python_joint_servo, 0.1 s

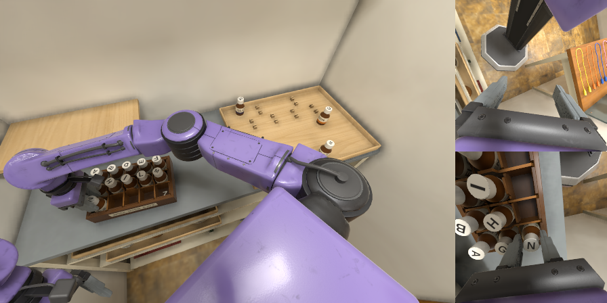R joints 87 -10 85 51 -59 -101 32, 533 115 89, 0 0 -100, -88 48 0, 37. L joints 167 0 10 139 22 -68 66, 239 200 165, -50 1 -86, -54 77 32, 94. Torso joints 735. Base. Head -44 55. Camera 102 -50 640, 41 -40 -82, -69 -72 0
right.servo_j([1.510, -0.182, 1.480, 0.896, -1.024, -1.766, 0.555])
right.gripper.move(0.037)
left.servo_j([2.914, 0.001, 0.176, 2.424, 0.380, -1.191, 1.151])
left.gripper.move(0.094)
torso.move(0.735)
base.move(0.000, 0.000, 0.000)
head.move(-0.768, 0.963)

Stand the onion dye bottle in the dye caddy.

right.servo_j([1.553, -0.167, 1.491, 0.924, -0.977, -1.803, 0.583])
